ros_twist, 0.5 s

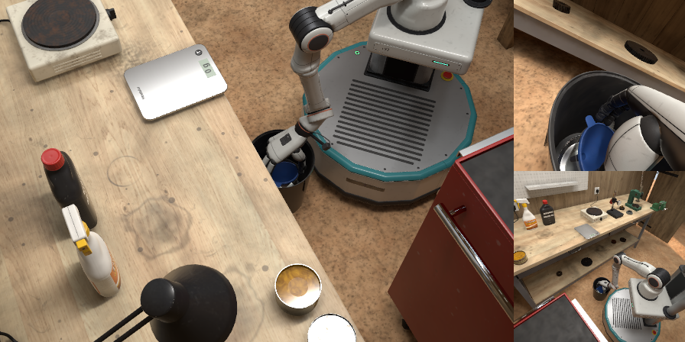R 369 -281 185, 13 11 -99, 60 -80 -1, 100, tips 22 7 177, 33 127 179, 9 129 178, -14 57 94, -31 56 85. Camera 1459 8 2148, -47 -17 -86, -33 94 -1

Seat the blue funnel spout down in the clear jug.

twist: {linear: {x: 0.000, y: 0.000, z: 0.000}, angular: {x: 0.00, y: 0.00, z: 0.00}}
gripper: {position: 0.079}
thumb: {thumb_x: -0.001, thumb_y: 0.018, thumb_z: 0.000}
index: {index_x: 0.000, index_y: -0.006, index_z: 0.000}
middle: {middle_x: 0.000, middle_y: -0.024, middle_z: 0.000}
ring: {ring_x: 0.000, ring_y: 0.000, ring_z: -0.008}
little: {little_x: 0.002, little_y: 0.002, little_z: -0.009}
